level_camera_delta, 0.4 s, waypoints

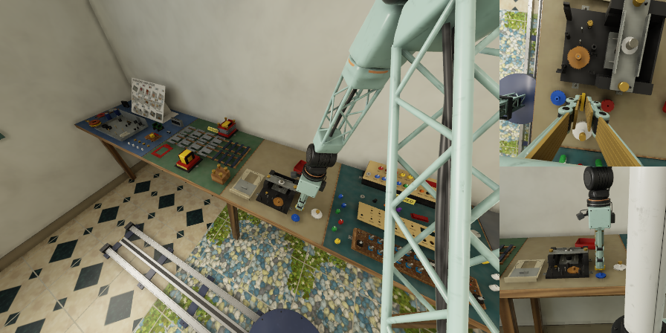R 259 746 450, 0 100 0, 48 0 88, 15. Camera 782, 0 72 70, 100 0 0

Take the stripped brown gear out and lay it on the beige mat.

R500496500500500500501
